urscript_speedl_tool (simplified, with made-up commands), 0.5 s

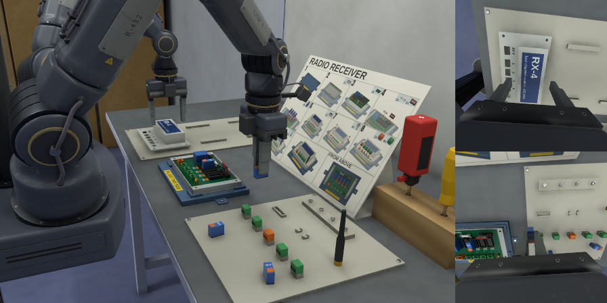R 70 348 798, 0 100 -1, 42 -1 -91, 12. L -177 377 1218, 0 100 0, 92 0 38, 80. Base. Camera 443, 0 37 93, 100 0 0

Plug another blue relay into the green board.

right: speedl(in_tool([-0.079, -0.235, 0.014, 0.00, 0.00, 0.07]), a=5)
right: rq_move(255)
left: speedl(in_tool([0.001, 0.000, 0.000, 0.00, 0.00, 0.00]), a=5)
left: rq_move(70)
set_base([0.000, 0.000, 0.000])
